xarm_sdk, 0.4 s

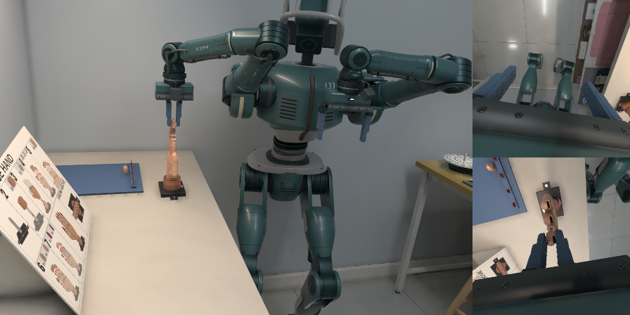R 158 -424 240, 0 0 -100, -20 98 0, 16. L 350 44 280, 0 0 -100, 0 -100 0, 110. Base. Camera 1390 -327 586, -94 8 -34, 6 100 7
right.set_servo_cartesian([158.4, -423.9, 239.7, -180.0, 0.0, -168.3])
right.set_gripper_position(121)
left.set_servo_cartesian([349.6, 44.5, 280.3, 180.0, 0.0, 0.0])
left.set_gripper_position(850)
base.move(0.0, 0.0, 0.0)

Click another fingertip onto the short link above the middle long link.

right.set_servo_cartesian([158.5, -423.7, 234.8, -180.0, -0.5, -168.3])
right.set_gripper_position(0)
left.set_servo_cartesian([349.6, 44.7, 280.3, 180.0, 0.0, 0.0])
